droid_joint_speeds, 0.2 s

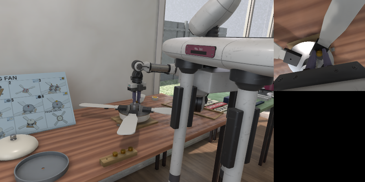R joints 42 102 -76 123 -73 95 -109, 602 142 105, 0 0 -100, 20 -98 0, 20. Torso joints 505. Base. Camera -510 637 490, 88 -39 -25, -40 -92 4

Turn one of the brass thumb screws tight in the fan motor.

[0.01, 0.05, -0.03, 0.00, 0.03, -0.04, 0.36, 0.89, 0.000, 0.000, 0.000, 0.00]
